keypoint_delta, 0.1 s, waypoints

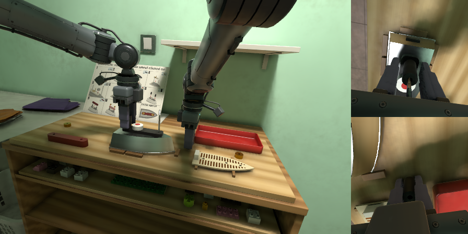R 67 285 582, 0 100 0, 24 0 97, 21. L -143 219 575, 0 100 0, 24 0 97, 37. Base. Camera 321, 2 31 95, 100 -7 0

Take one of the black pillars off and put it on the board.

R500500500497499488503499512 L500500499491500466509500538 B500500500
